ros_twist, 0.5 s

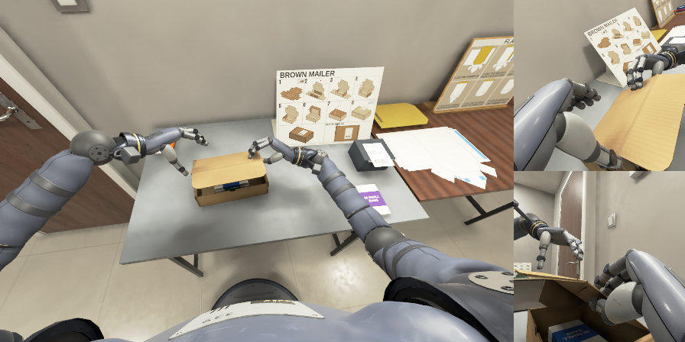R 530 -37 140, -12 92 -36, 53 37 77, 3, tips 15 37 123, 21 54 124, 1 54 123, -13 52 121, -28 55 109. L 501 135 203, 1 -47 -88, -79 54 -30, 87, tips 15 4 125, 21 -98 126, 4 -98 125, -12 -99 121, -28 -98 105. Base. Head -6 54. Camera 121 -8 629, 59 -6 -81, -11 -99 0

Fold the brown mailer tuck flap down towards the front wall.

right_twist: {linear: {x: 0.000, y: 0.000, z: 0.000}, angular: {x: 0.00, y: 0.00, z: 0.00}}
right_gripper: {position: 0.000}
right_thumb: {thumb_x: -0.003, thumb_y: 0.000, thumb_z: 0.000}
right_index: {index_x: 0.000, index_y: 0.000, index_z: 0.000}
right_middle: {middle_x: -0.001, middle_y: -0.002, middle_z: -0.002}
right_ring: {ring_x: 0.000, ring_y: 0.000, ring_z: 0.000}
right_little: {little_x: 0.000, little_y: 0.000, little_z: 0.000}
left_twist: {linear: {x: -0.013, y: -0.156, z: 0.016}, angular: {x: 0.58, y: -0.16, z: 0.82}}
left_gripper: {position: 0.088}
left_thumb: {thumb_x: 0.000, thumb_y: 0.000, thumb_z: 0.000}
left_index: {index_x: 0.000, index_y: 0.000, index_z: 0.000}
left_middle: {middle_x: 0.000, middle_y: 0.000, middle_z: 0.000}
left_ring: {ring_x: 0.000, ring_y: 0.000, ring_z: 0.000}
left_little: {little_x: 0.000, little_y: 0.000, little_z: 0.000}
cmd_vel: {linear: {x: 0.000, y: 0.000}, angular: {z: 0.000}}
head: {pan: 0.00, tilt: 0.00}
